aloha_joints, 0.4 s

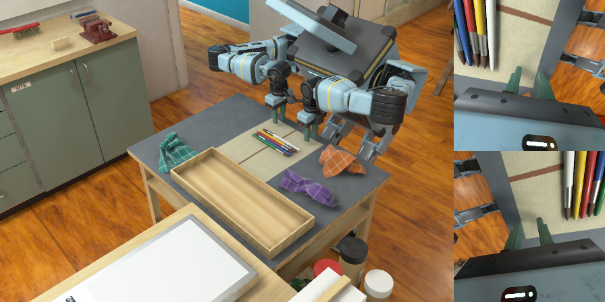R joints 125 30 -83 133 97 -95 13, 341 -89 876, -1 0 -100, 100 0 -1, 31. L joints 146 28 -102 131 -76 76 10, 343 80 877, -1 0 -100, -100 1 1, 32. Torso joints 309. Base. Camera 1425 945 1890, -48 -62 -62, -76 65 -6
[2.540, 0.481, -1.788, 2.294, -1.321, 1.325, 0.166, 0.29, 2.179, 0.524, -1.444, 2.317, 1.689, -1.660, 0.228, 0.28, 0.309, 0.000, 0.000, 0.000]

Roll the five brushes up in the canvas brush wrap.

[2.533, 0.480, -1.795, 2.288, -1.332, 1.323, 0.161, 0.29, 2.173, 0.526, -1.449, 2.312, 1.680, -1.659, 0.219, 0.28, 0.309, 0.000, 0.000, 0.000]
